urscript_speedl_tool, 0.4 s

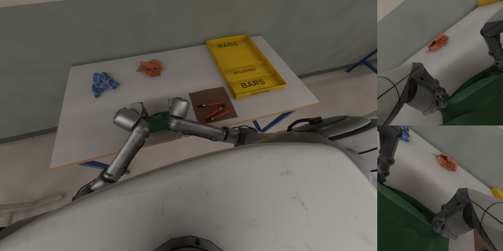R -87 645 400, -3 100 0, -25 -1 97, 0, tips 17 43 135, 26 53 135, 6 53 135, -11 44 63. L -249 624 362, 1 100 9, 24 8 -97, 0, tips 17 -41 135, 26 -52 135, 6 -51 134, -11 -47 60. Base. Camera 1462, 0 90 44, 100 0 0

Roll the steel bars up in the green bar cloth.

speedl(in_tool([-0.007, -0.002, -0.033, -0.10, 0.01, -0.01]), a=5) # right
rq_move(255) # right
set_thumb([0.000, 0.000, 0.000]) # right
set_index([0.000, 0.000, 0.000]) # right
set_middle([0.000, 0.000, 0.000]) # right
set_ring([0.000, 0.005, -0.005]) # right
speedl(in_tool([0.000, 0.000, 0.000, 0.00, 0.00, 0.00]), a=5) # left
rq_move(255) # left
set_thumb([0.000, 0.000, 0.000]) # left
set_index([0.000, 0.000, 0.000]) # left
set_middle([0.000, 0.000, 0.000]) # left
set_ring([0.000, 0.000, 0.000]) # left
set_base([0.000, 0.000, 0.000])
